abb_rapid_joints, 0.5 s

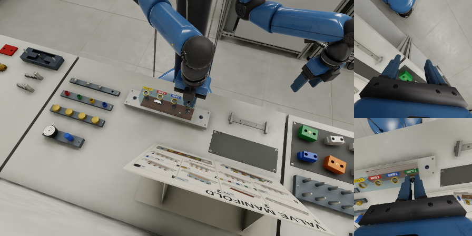R joints -44 24 79 0 -103 44, 436 133 956, 0 0 -100, -1 100 0, 12. L joints 59 -3 117 0 -114 -24, 248 493 967, 0 0 -100, -57 82 0, 64. Torso joints 796. Base. Camera 783 180 1534, -43 -11 -90, -30 95 3
T_ROB_R: MoveAbsJ [-44.4,24.0,79.0,0.1,-103.1,44.0], vmax, fine, tool0;
T_ROB_R: g_MoveTo 12.2;
T_ROB_L: MoveAbsJ [58.8,-2.8,116.5,0.0,-113.7,-23.8], vmax, fine, tool0;
T_ROB_L: g_MoveTo 63.8;
Set_torso [796.1];
Set_base [0.0,0.0,0.0];

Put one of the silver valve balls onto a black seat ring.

T_ROB_R: MoveAbsJ [-44.3,23.8,77.5,0.1,-101.4,43.9], vmax, fine, tool0;
T_ROB_R: g_MoveTo 0.0;
Set_base [0.2,-0.2,0.0];
